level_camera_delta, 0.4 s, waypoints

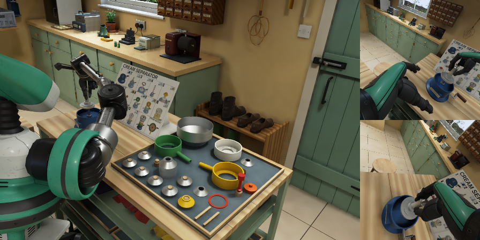R -423 566 1331, 0 100 0, -4 0 100, 11, tips 15 32 124, 24 59 126, 6 57 125, -10 43 56, -22 41 51. L -608 567 1259, 81 57 11, 14 -1 -99, 96, tips 15 12 123, 23 -106 124, 6 -106 125, -10 -40 66, -21 -39 60. Base. Camera 738, 2 45 89, 100 -5 0

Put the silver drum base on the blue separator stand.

R504518498501500500489t502513496i498490497m500497499r500500500l501500501 L501500499500501500500t500500500i499500500m500500500r500500500l501500500 B500500500
